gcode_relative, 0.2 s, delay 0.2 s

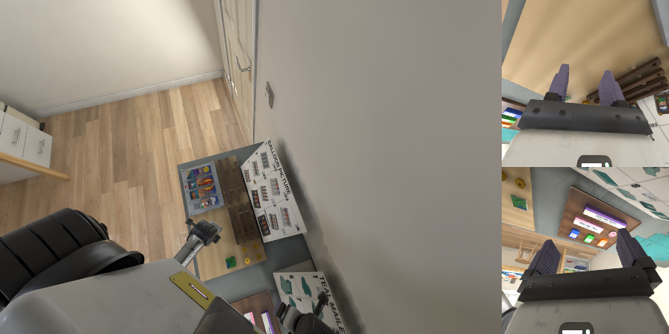R 74 -210 1077, -21 7 -98, -7 -100 -6, 94. L 125 186 896, 0 0 -100, 100 -7 0, 50. Base. Camera 206 31 1795, 30 20 -93, 56 -83 0

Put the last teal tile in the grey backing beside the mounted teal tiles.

T2 G91 G1 X-21.0 Y-45.6 Z-2.7 A-0.1 B-0.5 C-12.0 S50.4
